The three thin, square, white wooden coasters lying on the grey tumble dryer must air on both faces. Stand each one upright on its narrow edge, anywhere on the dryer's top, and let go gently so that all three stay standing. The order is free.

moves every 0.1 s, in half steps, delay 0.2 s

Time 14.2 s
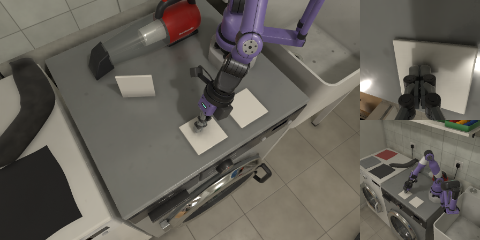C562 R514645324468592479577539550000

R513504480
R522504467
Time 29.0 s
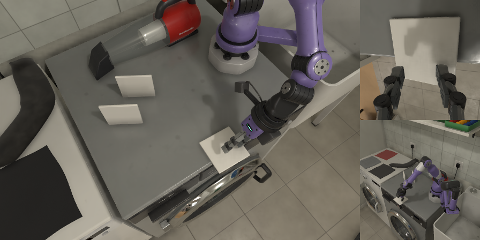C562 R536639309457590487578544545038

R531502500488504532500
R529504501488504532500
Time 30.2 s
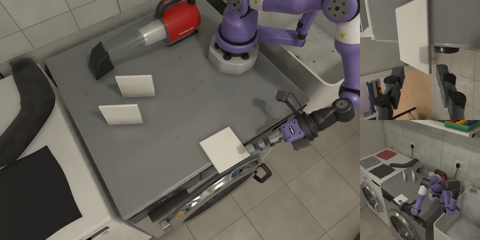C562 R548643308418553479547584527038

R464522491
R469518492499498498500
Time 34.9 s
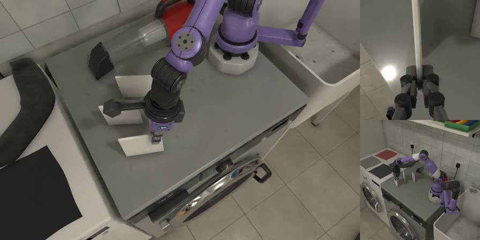C562 R488625309479598494484502599005

R502510499
hold
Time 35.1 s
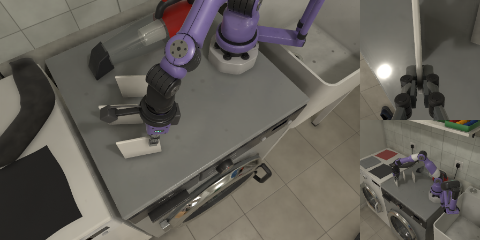C562 R486628309480598496480500598005

hold
R500504500500500500510
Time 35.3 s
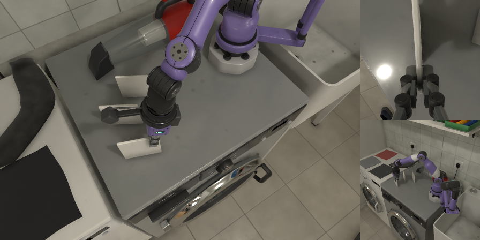C562 R486629309480598496480500598005

R500504500500500500507
hold
hold
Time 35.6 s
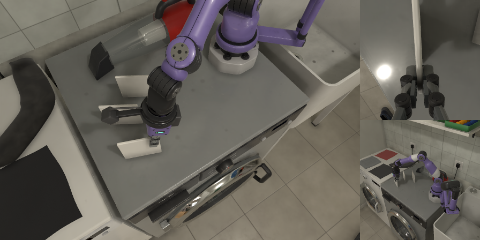C562 R486629309480598496480500598005

hold
hold
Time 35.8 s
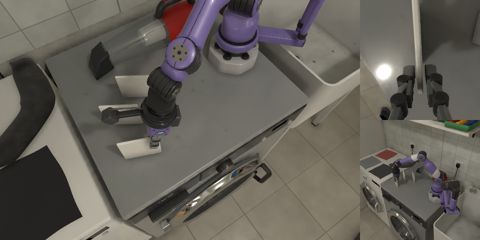C562 R486629309480598496480500598016

R502492501
R506476500
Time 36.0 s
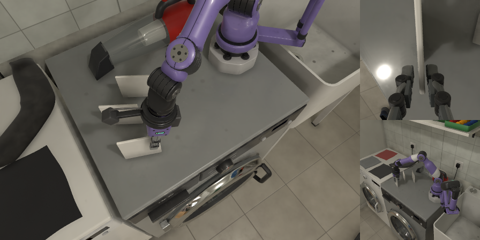C562 R486629309480598496480500598013

R509460502
R511448501
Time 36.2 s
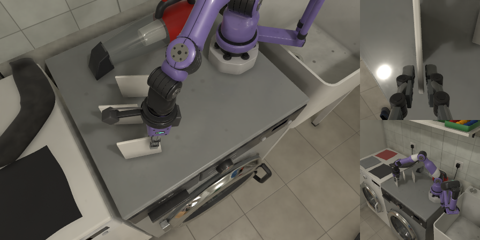C562 R486629309480598496480500598013

R511436501500500500540
R509426502500500500540
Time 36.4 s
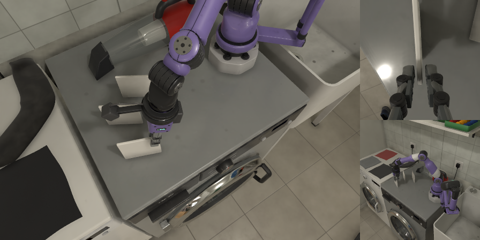C562 R487624309480598496480500598013

R505426503499500498540
R502436501502500499540
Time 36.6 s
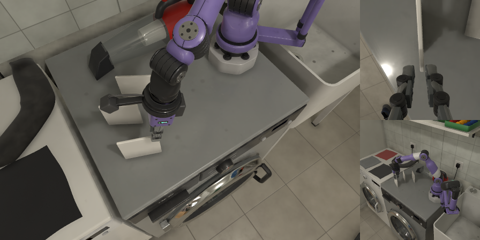C562 R489617309479598496480500598013

R502458499502500499540
R502482499500500500540
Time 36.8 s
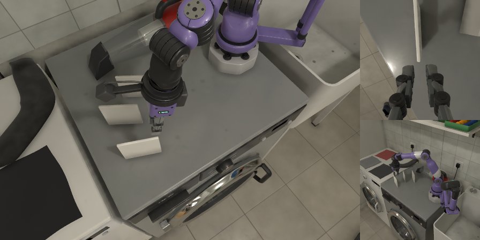C562 R489609309480598495480501598020

R500498500500500500529
hold
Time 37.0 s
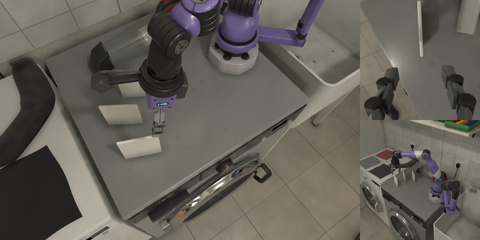C562 R490604309480598496480500598053

R498500501
hold
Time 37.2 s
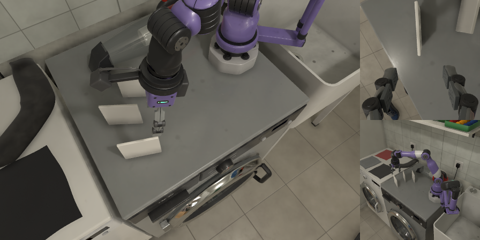C562 R490603309480598496479500598059

hold
hold
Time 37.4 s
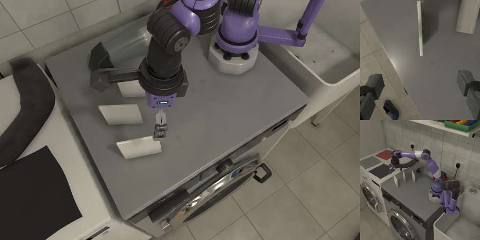C562 R490603309480598496480500598082

hold
hold
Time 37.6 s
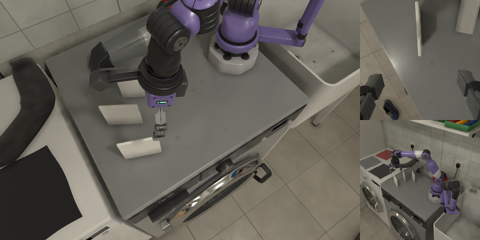C562 R489603309480598496480500598082

hold
hold
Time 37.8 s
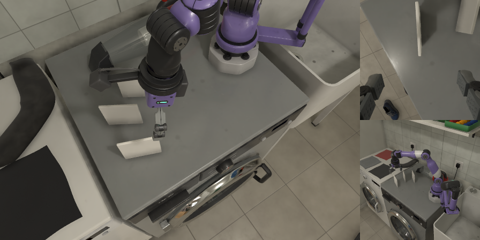C562 R489603309480598496480500598082

hold
hold
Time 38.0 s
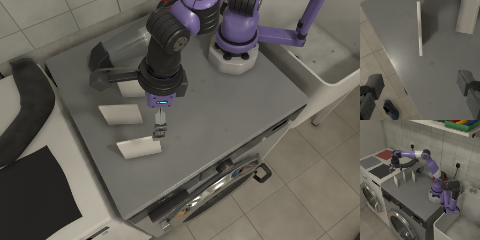C562 R489603309480598496480500598082

hold
hold
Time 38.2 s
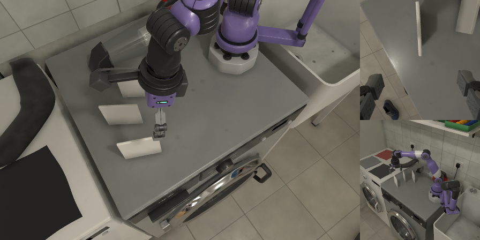C562 R489603309480598496480500598082

hold
hold
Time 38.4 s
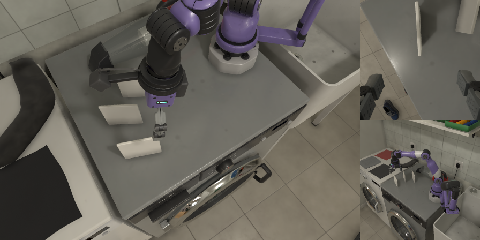C562 R489603309480598496480500598082

hold
hold
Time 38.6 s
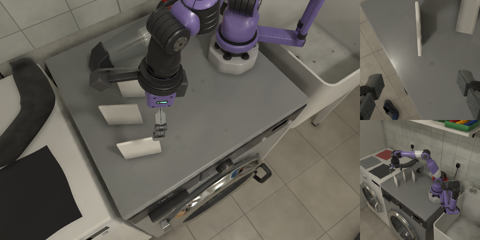C562 R489603309480598496480500598082

hold
hold
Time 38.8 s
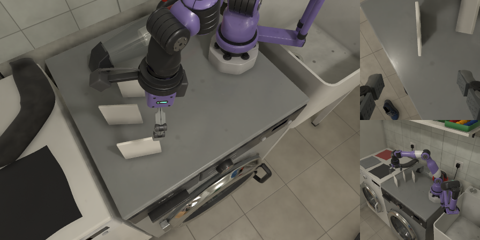C562 R489603309480598496480500598082

hold
hold
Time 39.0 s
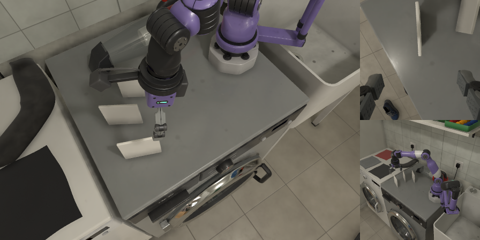C562 R489603309480598496480500598082

hold
hold
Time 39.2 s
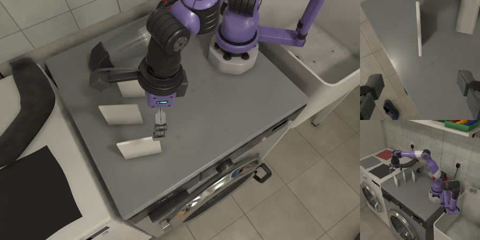C562 R489603309480598496480500598082

hold
hold
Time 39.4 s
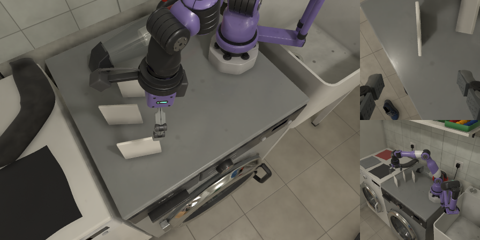C562 R489603309480598496480500598082

done
